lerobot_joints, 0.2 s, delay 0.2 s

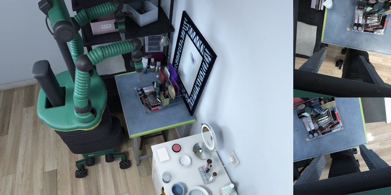R joints -42 12 -24 86 4 82 15, 449 -49 432, 4 0 -100, 4 -100 0, 83. L joints 12 -2 -3 89 0 91 -13, 391 285 496, 3 0 -100, 3 -100 0, 75. Torso joints 695. Base. Camera 302 -1029 1479, 12 59 -80, 98 -20 0
{"right_j1.pos": -41.6, "right_j2.pos": 11.7, "right_j3.pos": -24.2, "right_j4.pos": 85.5, "right_j5.pos": 4.1, "right_j6.pos": 81.6, "right_j7.pos": 15.0, "right_grip.pos": 75, "left_j1.pos": 11.8, "left_j2.pos": -2.0, "left_j3.pos": -3.1, "left_j4.pos": 88.9, "left_j5.pos": 0.2, "left_j6.pos": 91.1, "left_j7.pos": -12.9, "left_grip.pos": 68, "t1.pos": 695.4, "forward.pos": 0.0, "left.pos": 0.0, "turn_left.pos": 0.0}

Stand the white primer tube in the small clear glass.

{"right_j1.pos": -41.1, "right_j2.pos": 13.3, "right_j3.pos": -19.3, "right_j4.pos": 91.5, "right_j5.pos": 3.7, "right_j6.pos": 71.9, "right_j7.pos": 17.6, "right_grip.pos": 75, "left_j1.pos": 12.5, "left_j2.pos": -1.5, "left_j3.pos": -3.9, "left_j4.pos": 94.6, "left_j5.pos": 0.5, "left_j6.pos": 83.4, "left_j7.pos": -13.5, "left_grip.pos": 68, "t1.pos": 696.0, "forward.pos": 0.0, "left.pos": 0.0, "turn_left.pos": 0.0}
